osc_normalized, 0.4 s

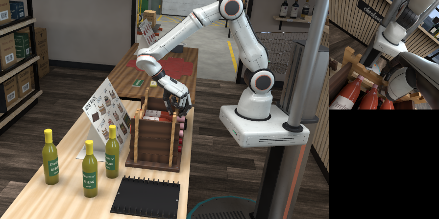R 420 -58 222, -6 -2 -100, -95 30 5, 22, tips 21 45 176, 33 88 178, 7 88 178, -14 59 84, -31 57 76. Base. Camera 796 1380 897, -20 -89 -41, -98 19 6

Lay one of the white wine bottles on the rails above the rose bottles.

[0.009, 0.007, 0.121, 0.000, 0.000, 0.000, 0.64, 0.003, -0.017, 0.000, 0.004, 0.016, 0.000, 0.007, 0.018, 0.000, 0.001, -0.002, 0.029, 0.006, -0.003, 0.020, 0.000, 0.000, 0.000]
